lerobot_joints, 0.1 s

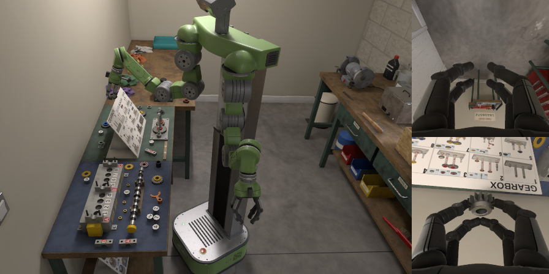R joints 52 -11 70 70 133 145 9, 401 -539 1143, 32 -13 -94, 40 92 1, 40, tips 18 -26 146, 18 30 147, -18 5 141, -18 -6 141. L joints 62 -10 46 103 112 157 22, 281 568 1123, 18 33 -93, -88 47 0, 23, tips 19 19 147, 18 -20 146, -18 -20 147, -18 20 147. Torso joints 847. Base. Camera 850 1095 2023, -47 -67 -58, -84 54 5
{"right_j1.pos": 52.1, "right_j2.pos": -10.5, "right_j3.pos": 70.1, "right_j4.pos": 69.7, "right_j5.pos": 132.6, "right_j6.pos": 145.1, "right_j7.pos": 8.9, "right_grip.pos": 32, "right_thumb_x.pos": 17.8, "right_thumb_y.pos": -25.8, "right_thumb_z.pos": 146.3, "right_index_x.pos": 18.4, "right_index_y.pos": 30.1, "right_index_z.pos": 146.5, "right_middle_x.pos": -18.4, "right_middle_y.pos": 4.8, "right_middle_z.pos": 141.0, "right_ring_x.pos": -18.4, "right_ring_y.pos": -5.5, "right_ring_z.pos": 141.1, "left_j1.pos": 61.8, "left_j2.pos": -10.2, "left_j3.pos": 45.9, "left_j4.pos": 102.5, "left_j5.pos": 112.2, "left_j6.pos": 157.2, "left_j7.pos": 22.0, "left_grip.pos": 18, "left_thumb_x.pos": 18.9, "left_thumb_y.pos": 19.2, "left_thumb_z.pos": 146.7, "left_index_x.pos": 18.4, "left_index_y.pos": -19.7, "left_index_z.pos": 146.4, "left_middle_x.pos": -18.4, "left_middle_y.pos": -19.9, "left_middle_z.pos": 146.8, "left_ring_x.pos": -18.4, "left_ring_y.pos": 20.2, "left_ring_z.pos": 146.7, "t1.pos": 847.5, "forward.pos": 0.0, "left.pos": 0.0, "turn_left.pos": 0.0}

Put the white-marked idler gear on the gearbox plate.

{"right_j1.pos": 62.2, "right_j2.pos": -12.6, "right_j3.pos": 70.3, "right_j4.pos": 70.4, "right_j5.pos": 140.0, "right_j6.pos": 144.0, "right_j7.pos": -3.5, "right_grip.pos": 20, "right_thumb_x.pos": 18.4, "right_thumb_y.pos": 0.0, "right_thumb_z.pos": 136.2, "right_index_x.pos": 17.4, "right_index_y.pos": -8.8, "right_index_z.pos": 130.5, "right_middle_x.pos": -18.4, "right_middle_y.pos": -12.1, "right_middle_z.pos": 131.0, "right_ring_x.pos": -18.4, "right_ring_y.pos": 11.6, "right_ring_z.pos": 131.0, "left_j1.pos": 61.7, "left_j2.pos": -10.1, "left_j3.pos": 45.8, "left_j4.pos": 102.5, "left_j5.pos": 112.2, "left_j6.pos": 157.2, "left_j7.pos": 22.2, "left_grip.pos": 18, "left_thumb_x.pos": 18.9, "left_thumb_y.pos": 19.0, "left_thumb_z.pos": 146.3, "left_index_x.pos": 18.4, "left_index_y.pos": -19.1, "left_index_z.pos": 146.4, "left_middle_x.pos": -18.4, "left_middle_y.pos": -19.8, "left_middle_z.pos": 146.9, "left_ring_x.pos": -18.4, "left_ring_y.pos": 20.5, "left_ring_z.pos": 146.7, "t1.pos": 847.5, "forward.pos": 0.1, "left.pos": 0.0, "turn_left.pos": 0.0}
